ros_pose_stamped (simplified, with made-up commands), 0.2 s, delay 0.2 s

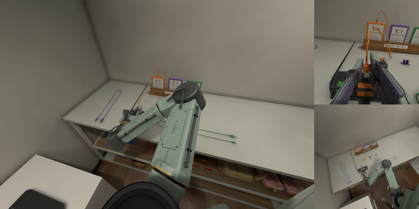R 728 -81 83, 81 -57 -13, -56 -82 9, 15. Base. Head -20 41. Camera 235 -29 542, 71 -26 -66, -34 -94 0
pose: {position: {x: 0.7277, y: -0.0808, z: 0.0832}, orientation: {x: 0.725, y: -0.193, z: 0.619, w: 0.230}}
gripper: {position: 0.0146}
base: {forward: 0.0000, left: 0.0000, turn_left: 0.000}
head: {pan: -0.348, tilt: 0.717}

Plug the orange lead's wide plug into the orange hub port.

pose: {position: {x: 0.7264, y: -0.0814, z: 0.0773}, orientation: {x: 0.726, y: -0.194, z: 0.618, w: 0.231}}
gripper: {position: 0.0000}
head: {pan: -0.346, tilt: 0.717}
